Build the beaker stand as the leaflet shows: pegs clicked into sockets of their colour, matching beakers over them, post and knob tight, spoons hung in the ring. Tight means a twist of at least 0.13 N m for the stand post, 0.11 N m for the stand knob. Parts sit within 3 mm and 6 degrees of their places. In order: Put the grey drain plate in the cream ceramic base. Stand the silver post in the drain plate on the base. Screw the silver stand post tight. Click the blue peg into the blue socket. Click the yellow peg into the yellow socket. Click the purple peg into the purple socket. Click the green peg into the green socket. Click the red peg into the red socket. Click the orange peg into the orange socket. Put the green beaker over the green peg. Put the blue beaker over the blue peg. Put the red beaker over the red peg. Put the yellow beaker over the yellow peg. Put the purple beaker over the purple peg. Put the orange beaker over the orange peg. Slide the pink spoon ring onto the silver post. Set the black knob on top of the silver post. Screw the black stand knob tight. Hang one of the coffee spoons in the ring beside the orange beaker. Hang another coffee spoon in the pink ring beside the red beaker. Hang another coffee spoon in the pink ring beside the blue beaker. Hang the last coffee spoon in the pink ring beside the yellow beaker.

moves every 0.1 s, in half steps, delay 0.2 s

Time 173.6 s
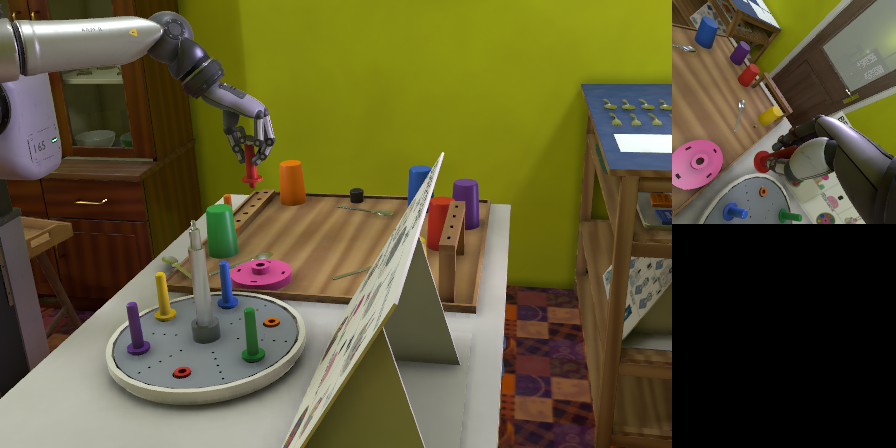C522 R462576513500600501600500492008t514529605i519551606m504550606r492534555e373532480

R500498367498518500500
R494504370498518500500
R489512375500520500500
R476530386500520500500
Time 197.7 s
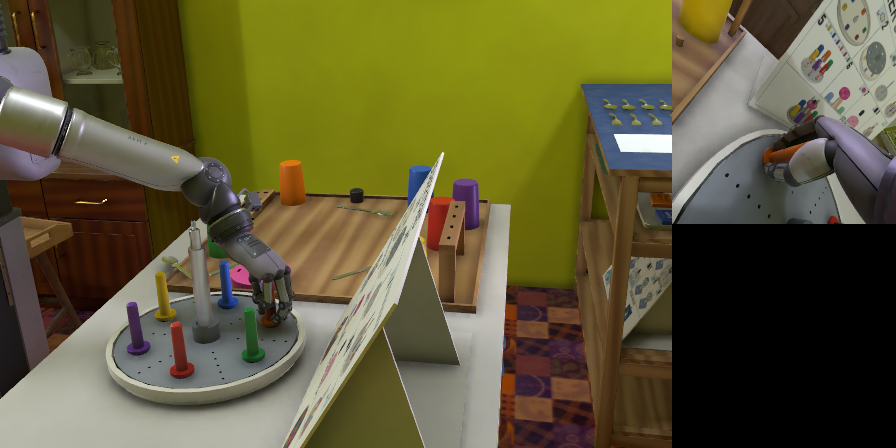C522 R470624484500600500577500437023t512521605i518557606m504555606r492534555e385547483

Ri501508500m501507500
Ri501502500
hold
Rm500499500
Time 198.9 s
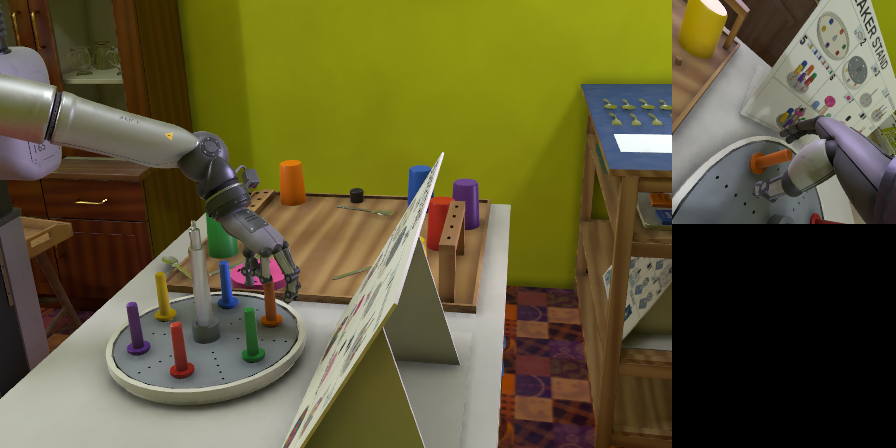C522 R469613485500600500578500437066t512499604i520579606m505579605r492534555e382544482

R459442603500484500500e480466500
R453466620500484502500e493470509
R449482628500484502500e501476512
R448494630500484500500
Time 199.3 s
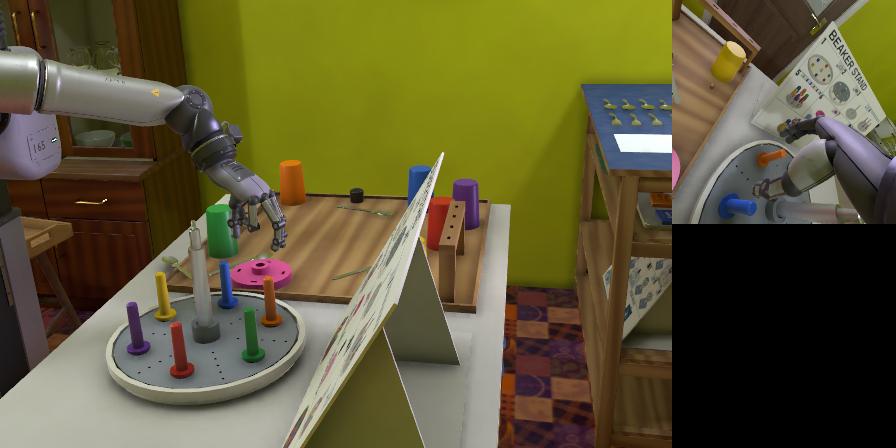C522 R464600499501600500582499443066t512499604i520579606m505579605r492534555e378537481

R448502630500482500500
R448508630500482500500
R448512632500482502500
R448516630500484502500e543488546
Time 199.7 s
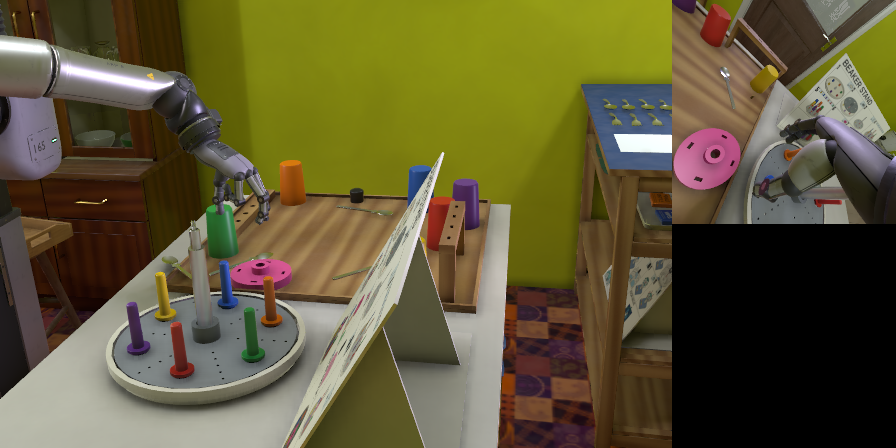C522 R456599520500600500587499451066t512499604i520579606m505579605r492534555e379533484

R448516630502484502500
R449518626502484500500
R452516618502484500500
R462514595500488500500
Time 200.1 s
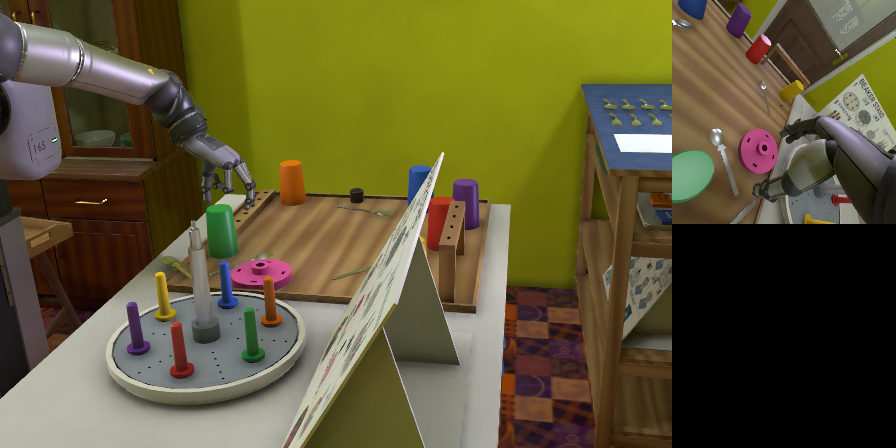C522 R447602542500600500591500460066t512499604i520579606m505579605r492534555e386530491

R473508569500492500500
R484504540
hold
hold
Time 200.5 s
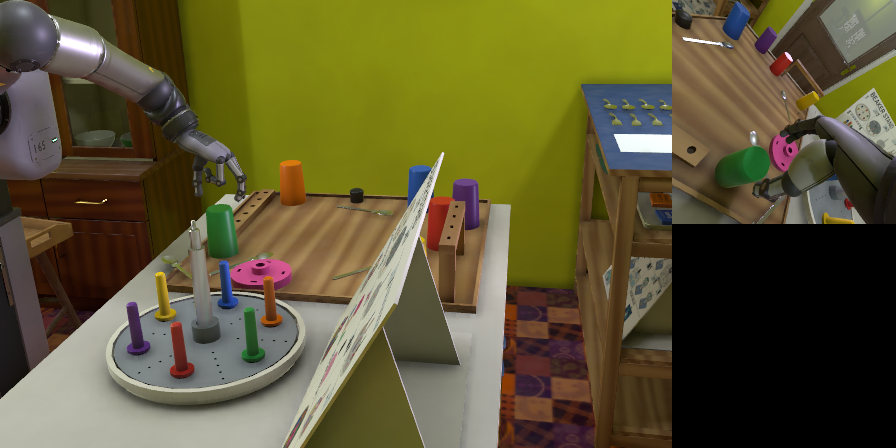C522 R442604557500600500594500466066t512499604i520579606m505579605r492534555e393528501

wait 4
R500500500
hold
hold
R500510500500498500500
R500522500e508516499
R498538502e514522502
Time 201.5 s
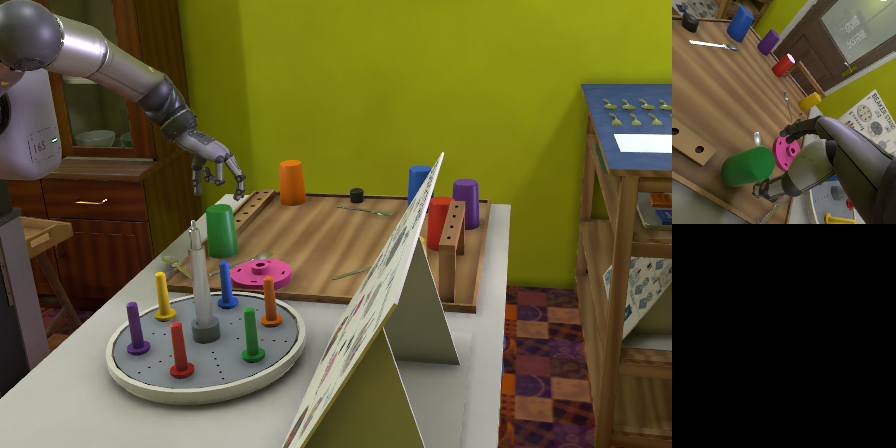C522 R441604558500600500594500466066t512499604i520579606m505579605r492534555e394528502

R498550502e521532508
R498550502
R500540502
R500524502
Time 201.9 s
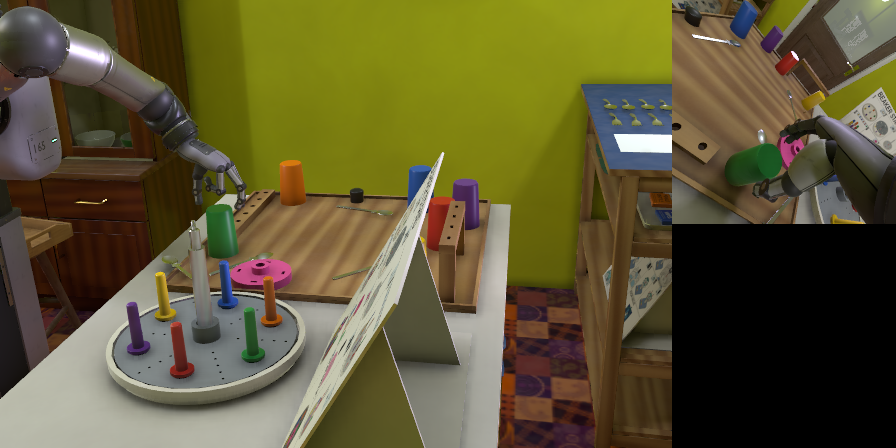C522 R441609558500600500594500467066t512499604i520579606m505579605r492534555e396531502

hold
hold
hold
hold
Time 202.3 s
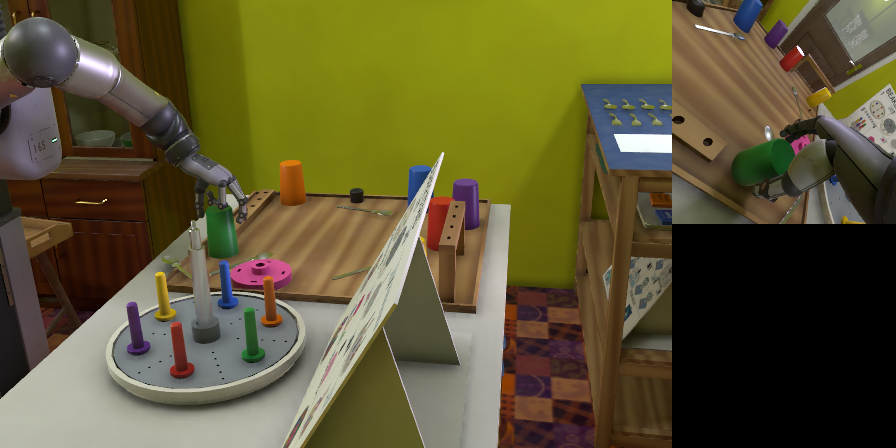C522 R441615558500600500594500467066t512499604i520579606m505579605r492534555e398534503

Rt501507500i500496500m500495500
hold
Rm500495500
Rt500506500i500496500m500495500
Rt500506500i500496500m500495500
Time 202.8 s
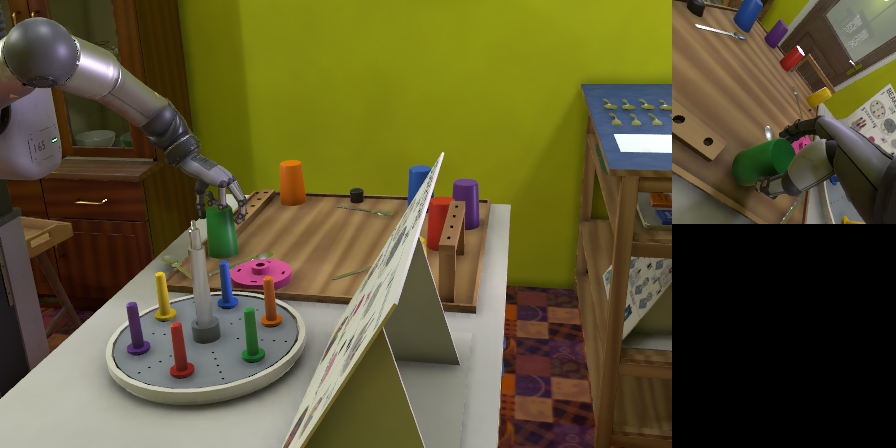C522 R441615558500600500594500467057t513505604i520575606m505575605r492534555e398534503

Rm500495500
Rt500505500i500496500m500495500
Rt500504500i500496500m500495500
Rt500504500i500496500m500495500
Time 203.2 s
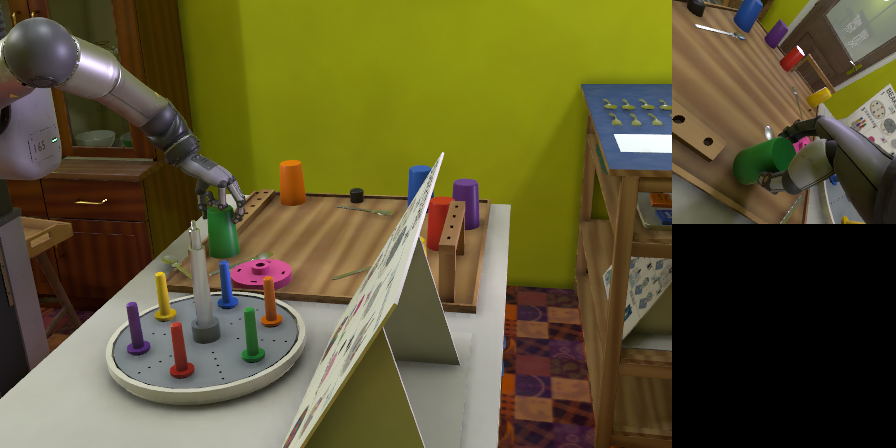C522 R441615558500600500594500467047t513510604i520571606m505569605r492534555e398534503

Rt500499500i500496500m500501500
Ri500495500m500501500
Ri500495500
Rt500505500i500499500m500497500
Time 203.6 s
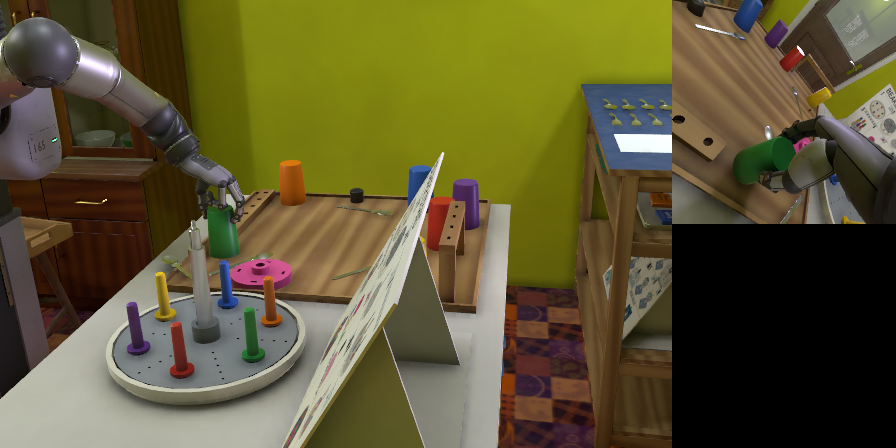C522 R441615558500600500594500467044t513511604i520567606m505568605r492534555e398534503

Rt500511499i500498499m500495499r500500498
Rt501515498i500497499m500493498
Rt501512499i499495499m500494499r500500497
R500492498t501512499i499493500
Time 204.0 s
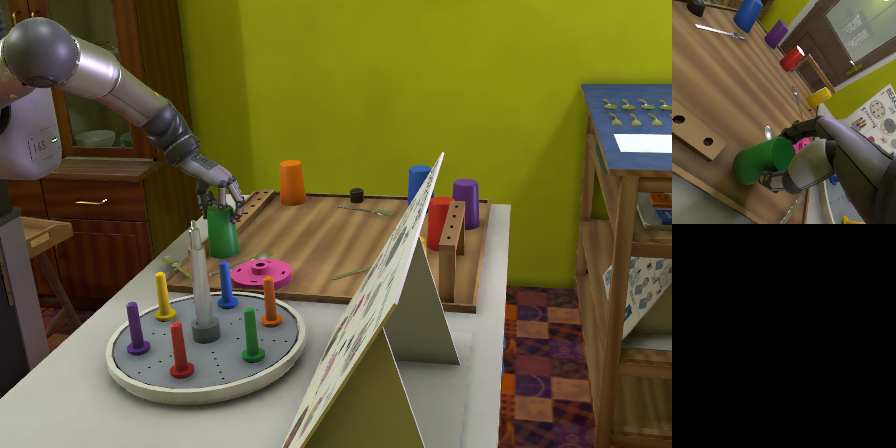C522 R441615558500600500594500467042t513512604i520567605m505567605r492534554e398534503

R503480494m500494499r500500498
R514464478r500500498
R528448459r500500498
R543438435
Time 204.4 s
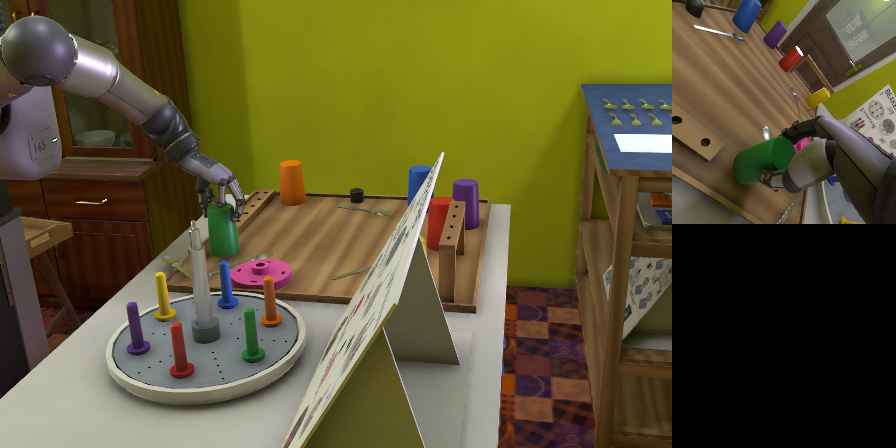C522 R442613558500600500594500467041t513512605i520566606m505566605r492534552e397534503

R555434416r500500498e450488447
R564434405e450494445
R568434398e455498453
R569434398r500501498e460500460
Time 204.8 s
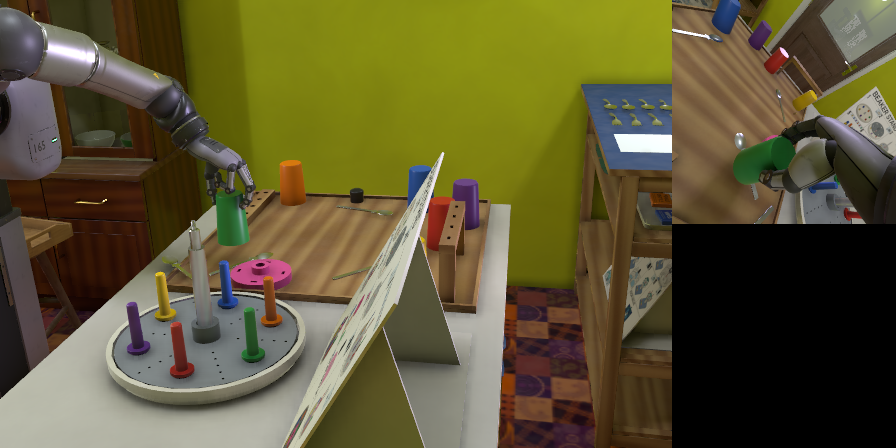C522 R449604546500600500594500467041t513512605i520566606m505566605r492534549e390530496

R569434396e469504469
R567436396
R563438397
R553448392r500501500
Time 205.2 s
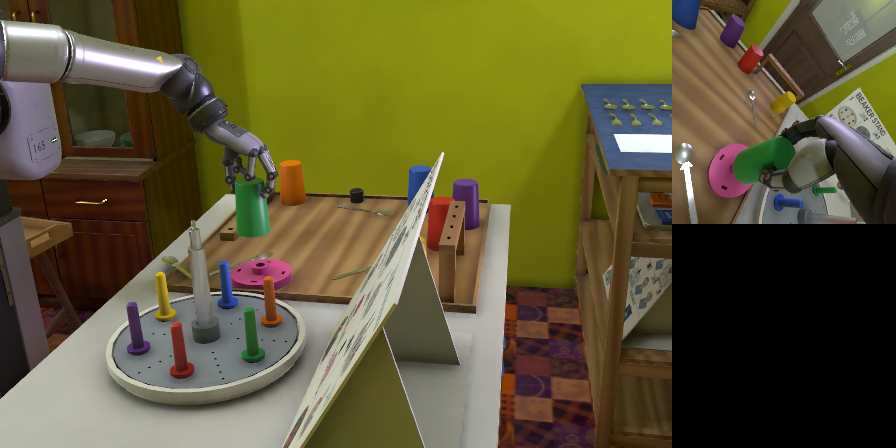C522 R461593529500600501594500467041t513512605i520566606m505566605r492535547e383530489

R538460385
R519474375e470522467
R504486369e461528460
R493494364e457532458
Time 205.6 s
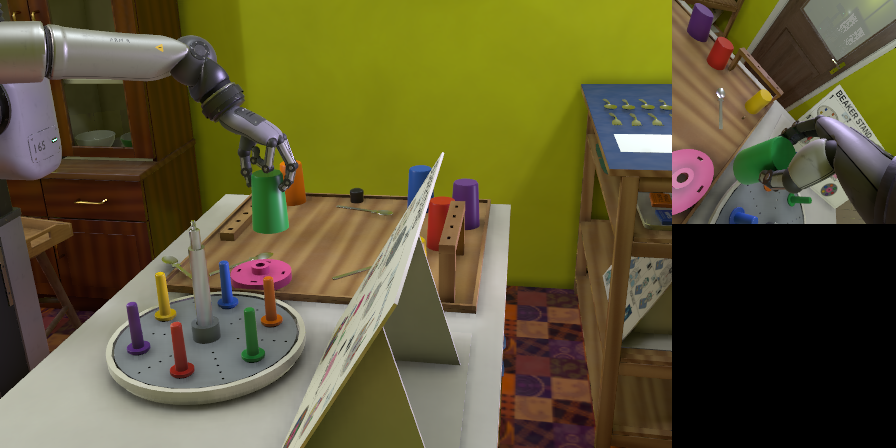C522 R469585510500600501594500467041t513512605i520566606m505566605r492536547e379531485

R489498364498500500500e462530464
R487500365
R487500363
R486508371
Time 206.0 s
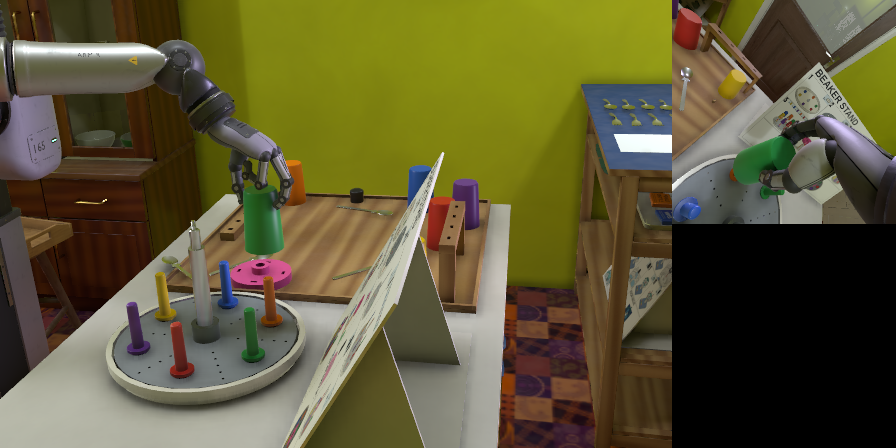C522 R468584487500600500594500467041t513512605i520566606m505566605r492536547e373536479

R488518389
R491528416
R495532450
R497528476
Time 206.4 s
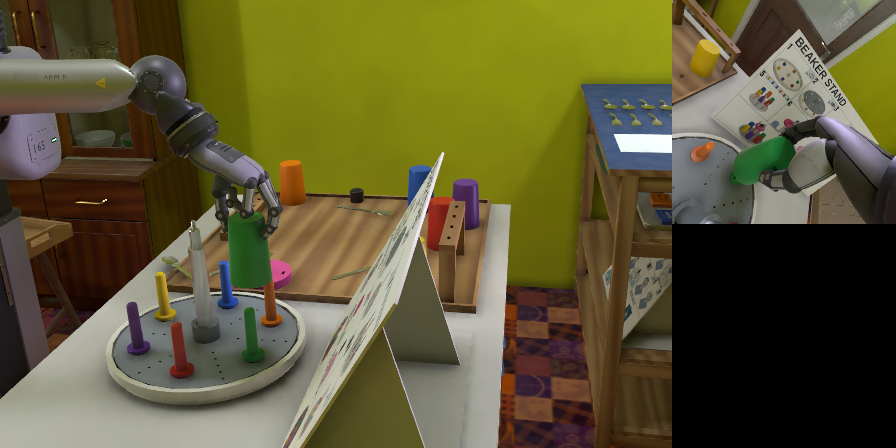C522 R466586466500600500594500467041t513512605i520566606m505566605r492536547e369540475

R499516492
hold
hold
hold
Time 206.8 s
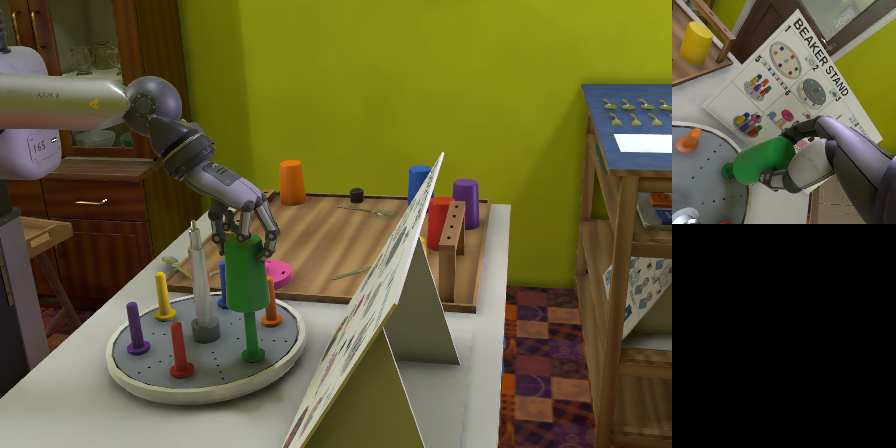C522 R466590461500600500594500467041t513512605i520566606m505566605r492536547e369542475

hold
hold
R498498504
hold
R498496504
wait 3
R498506502502500500500
R498516502
R496538502504500500500
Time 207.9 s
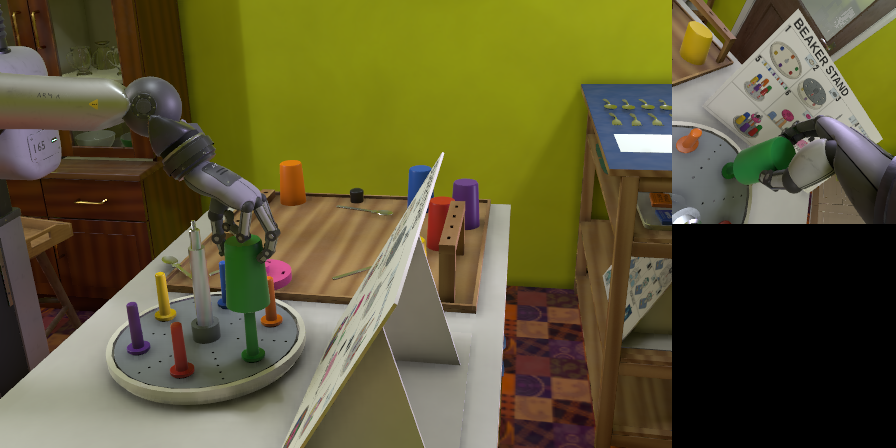C522 R466590461500600500594500467041t513512605i520566606m505566605r492536547e369542474

R498558502e499526494
R498574502e501532494
R498580502502500498500
R498568502t502512498i499494499
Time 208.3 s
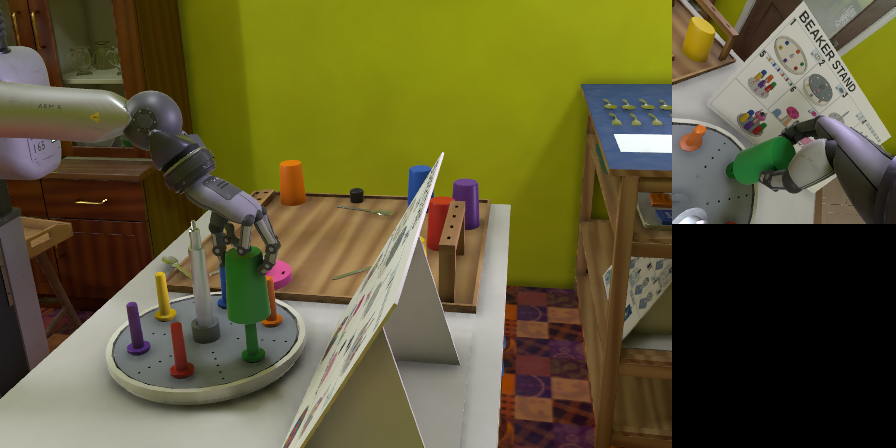C522 R465596461500600502594501467041t513512605i520566606m505566605r492536547e369544474

R498548502
R498526502
hold
hold
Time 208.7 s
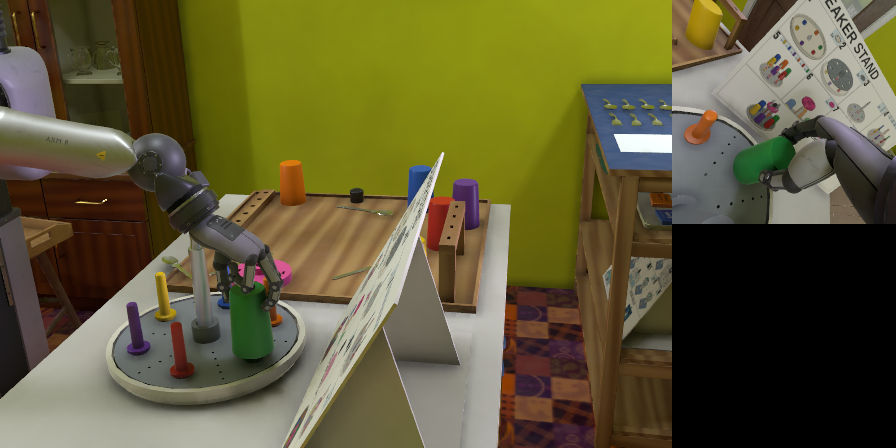C522 R465608461501600502594500467041t514512605i520566606m505566605r492536547e370549473

hold
hold
R498500502498500500500
R498502502496500500500
R498506502
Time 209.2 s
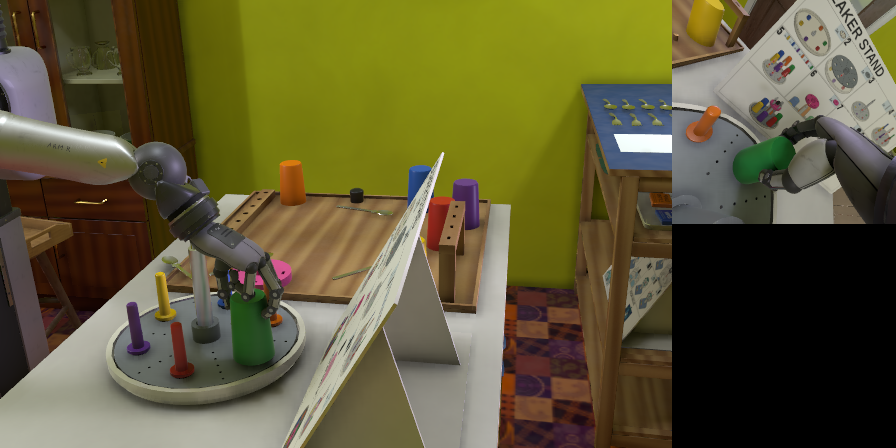C522 R465609461501600502594500467041t514513604i520566606m505566605r492536547e370549473

R498506502
hold
hold
Rt500512498
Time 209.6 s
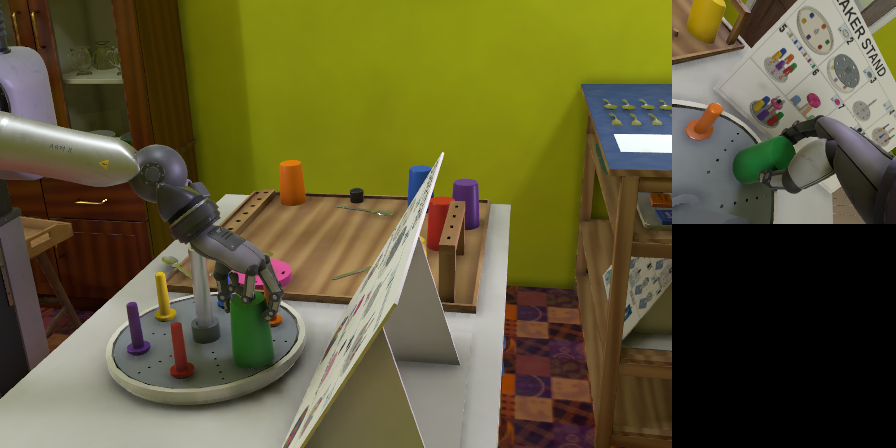C522 R465611461501600501594500467041t514513604i520566606m505566605r492536547e370549473

hold
hold
Rt500506500i500497500m500497500
Rt501500500i500501500m500499500
Rt500498500i500502500m500502500
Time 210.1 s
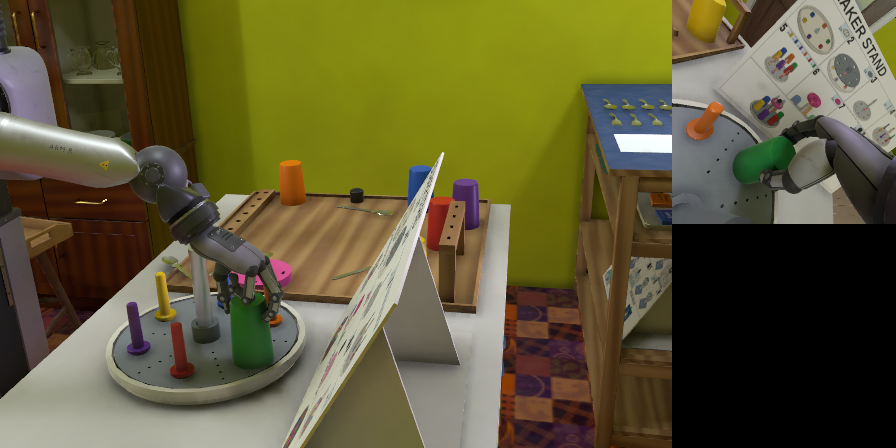C522 R465611461501600501594500467041t513513604i520566606m505566605r492536547e370549473

Rt500498500i500503500m500503500
Rt500497500i500504500m500504500
Rt500492500i500507500m500508500r500499502
Rt499490500i500509500m500509500r500499504
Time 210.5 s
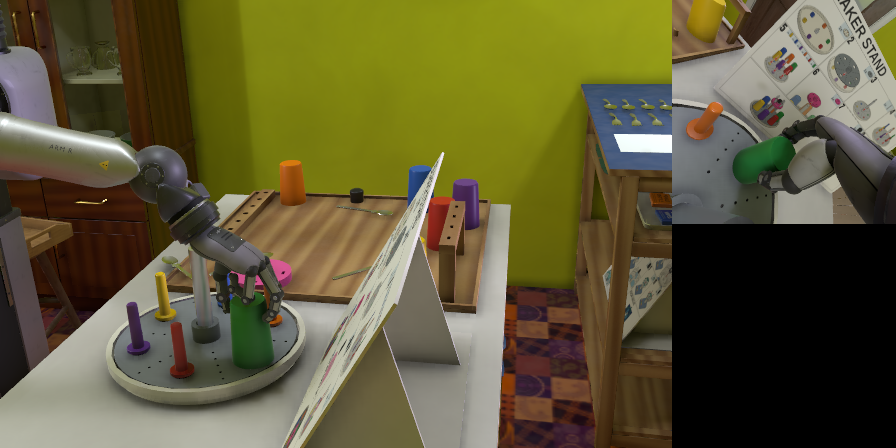C522 R465611461501600501594500467046t514510604i520569606m505569605r492536547e370549473

Rr500499504
Rr500499505
Rm500502500r500499504
Rr500499504
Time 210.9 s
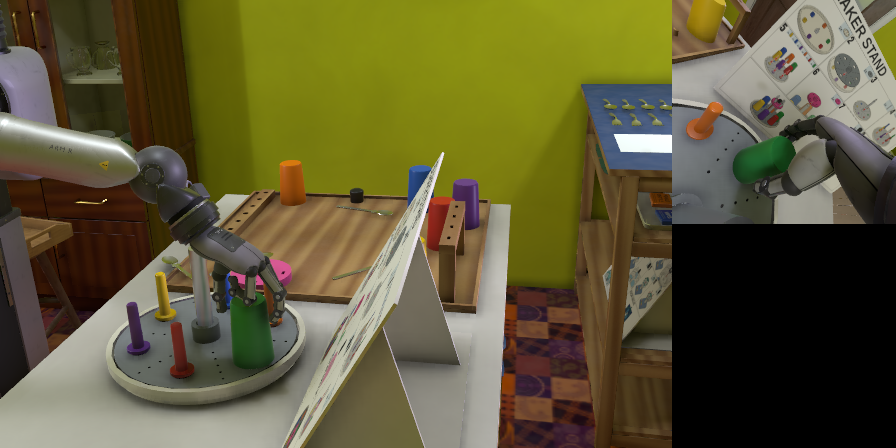C522 R465611461501600501594500467064t513501605i520578606m505577606r492535551e370549473

hold
R500492502
R500480502
R500456504
R501432506
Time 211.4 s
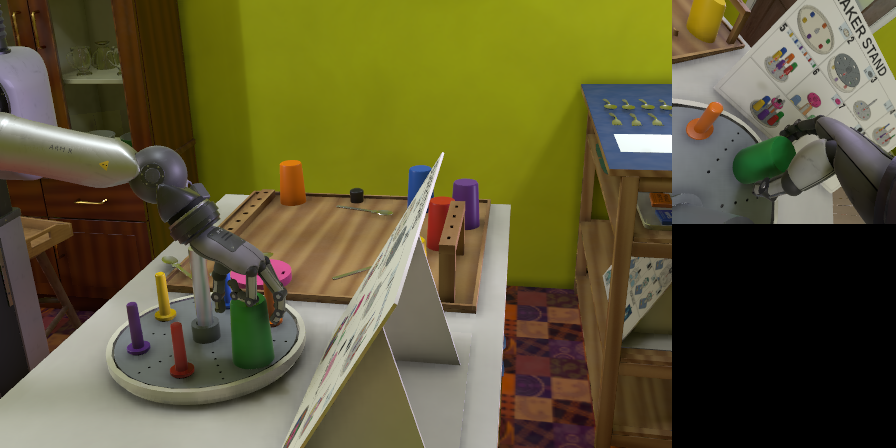C522 R465611461501600501594500467066t513500604i520578606m505579606r492533555e370549473

R504422518500502500500
R512430537500504500500
R523452562498508500500e520476516
R533482585498512500500e537480524
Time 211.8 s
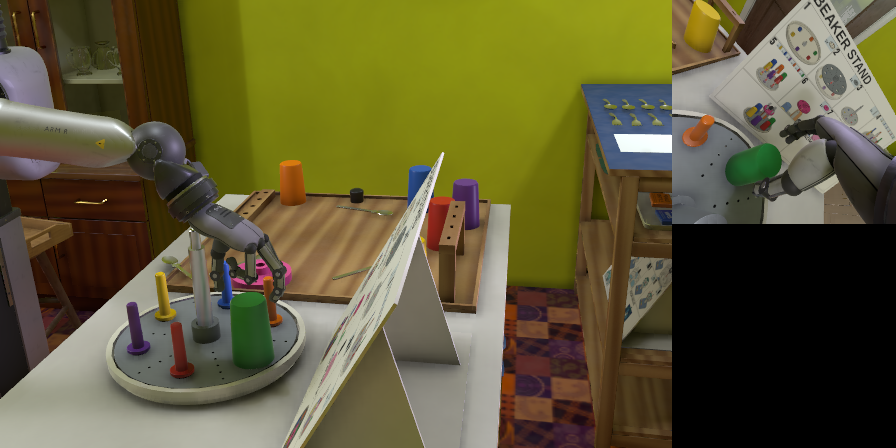C522 R466602461501600501594500467066t513500604i520578606m505579606r492533555e369546474

R539504600500514500500e548484531
R539516604500514500500e554486536
R534516593500512500500e550490535
R526514570500508500500
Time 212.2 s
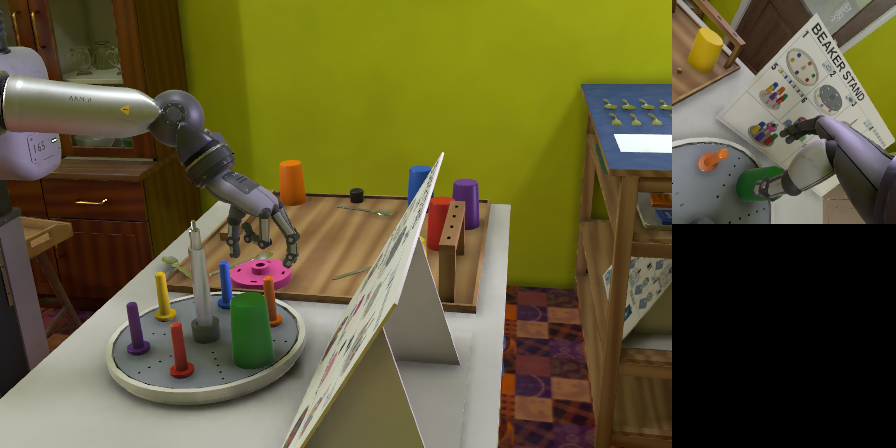C522 R471597473501600500592500461066t513500604i520578606m505579606r492533555e374542477

R515508547500506500500
hold
R501500510
hold
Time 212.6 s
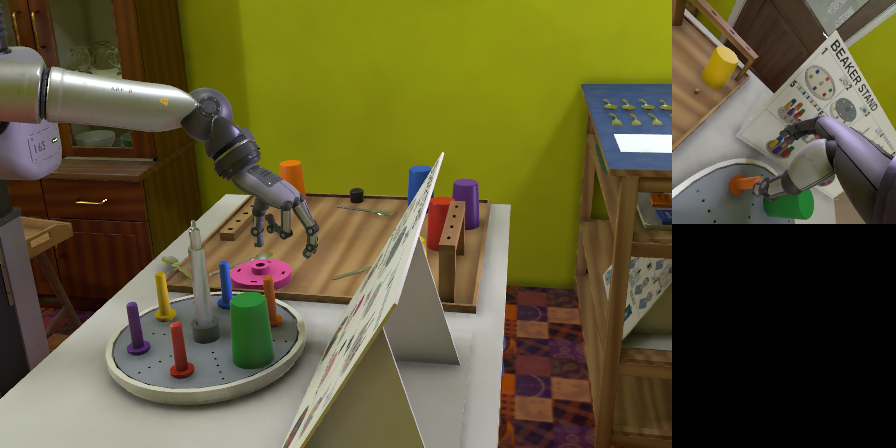C522 R476600486500600500590500456066t513500604i520578606m505579606r492533555e382541482

hold
hold
B502506500
B504516500
B507527500
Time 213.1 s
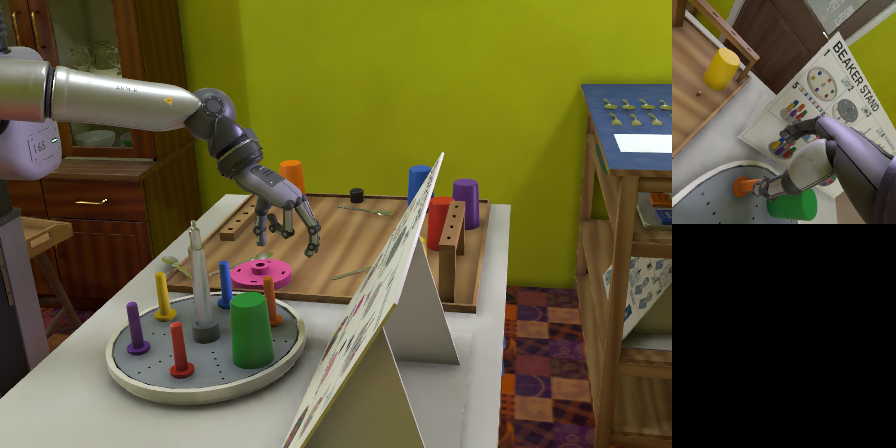C522 R476600487500600500589500455066t513500604i520578606m505579606r492533555e382541483

B511537500
B514546500
B515553499
B516558499
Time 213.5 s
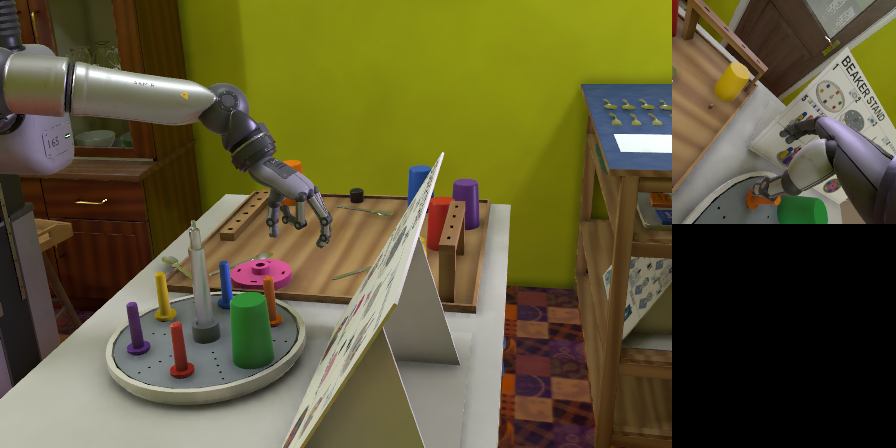C522 R481600497500600500590500455066t513500604i520578606m505579606r492533555e388540493

B517562500
B518563500
B518562500
B517559500
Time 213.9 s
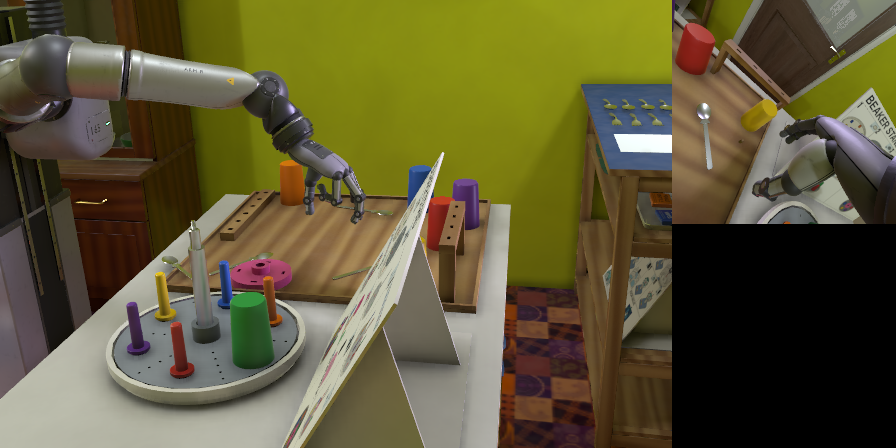C522 R494600519500600500589500455066t513500604i520578606m505579606r492533555e400541515

B515554500
B513548500
B511539500
B509530500
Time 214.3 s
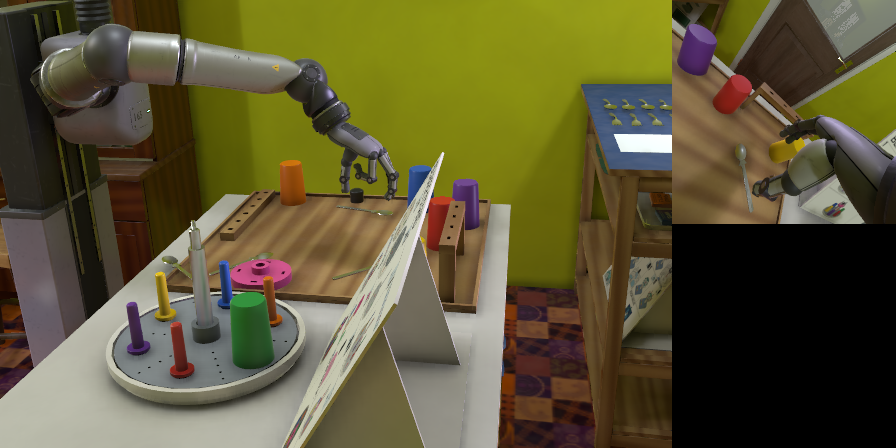C522 R507600543500600500589500455066t513500604i520578606m505579606r492533555e413541539

B505519500
B502508499
hold
hold
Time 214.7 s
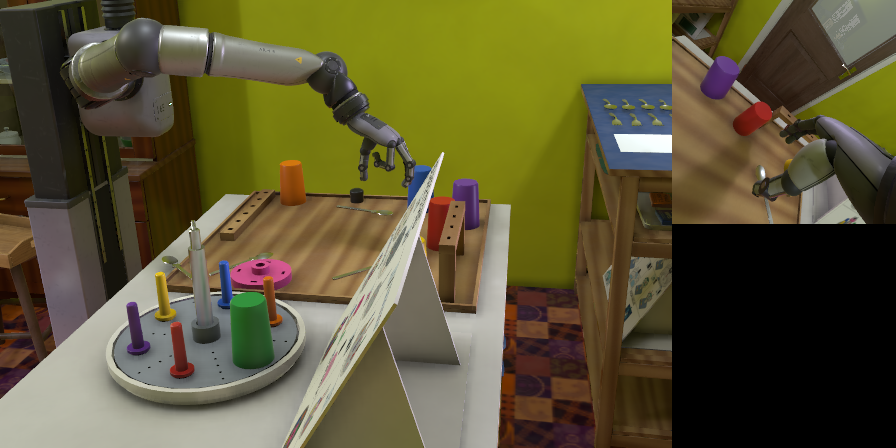C522 R514600556500600500589500455066t513500604i520578606m505579606r492533555e420541551

hold
hold
hold
hold
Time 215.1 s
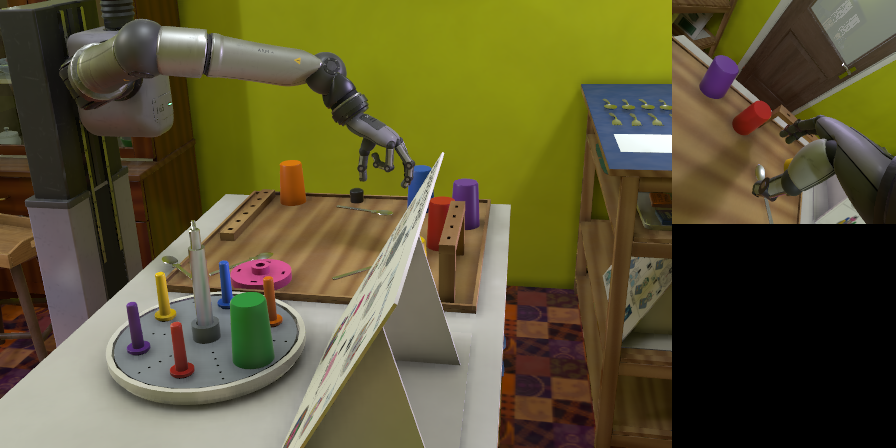C522 R514600555500600501589500455066t513500604i520578606m505579606r492533555e420541551

hold
R504500516500502500500
R512500535500504500500
R525504568500508500500
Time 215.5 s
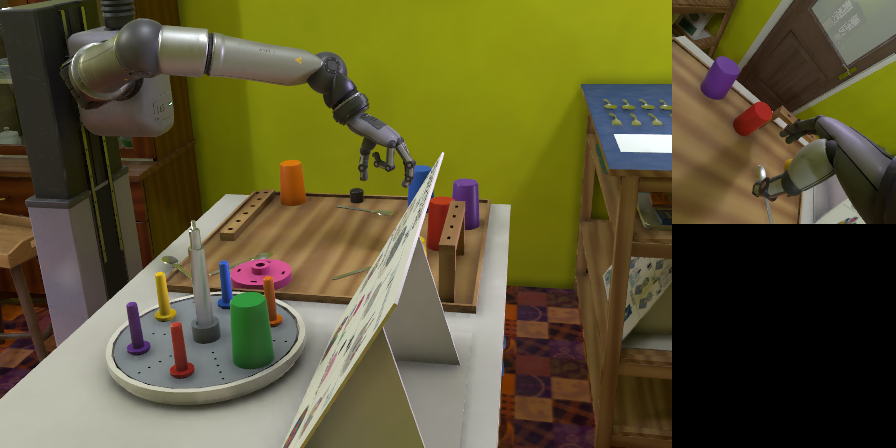C522 R514600555500600500589500455066t513500604i520578606m505579606r492533555e420541551

R536506593500512500500
R545508616498514500500e566498569
R548508628498516500500e573506583
R550510631500516500500
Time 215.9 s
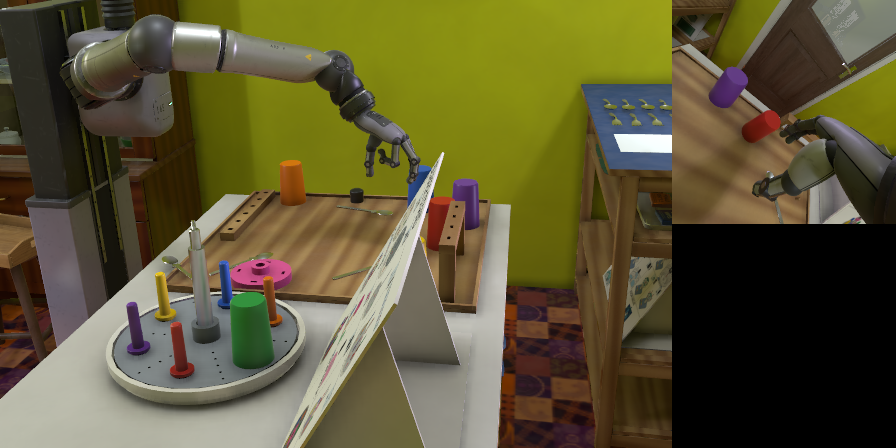C522 R517601564500600501587500452066t513500604i520578606m505579606r492533555e425539556

R550510631500518498500
R548510630500516498500
R545508622500516498500
R535508599500512500500
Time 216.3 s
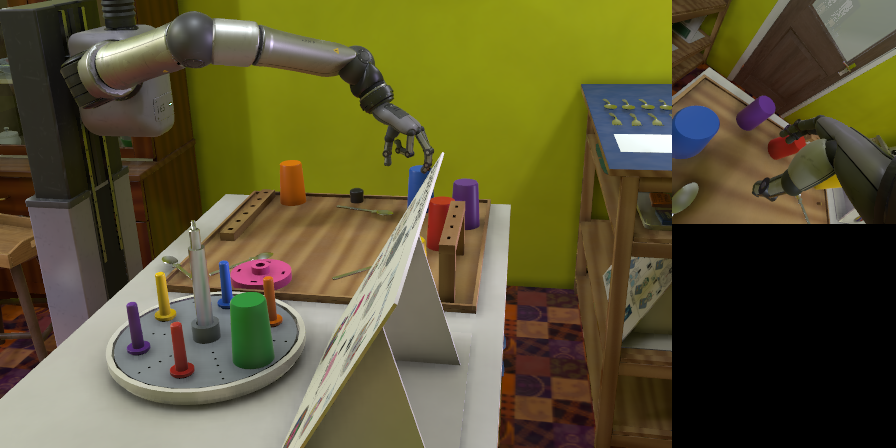C522 R526603585500600500582500443066t513500604i520578606m505579606r492533555e438541571

R524504572500508500500
R512502541
hold
hold
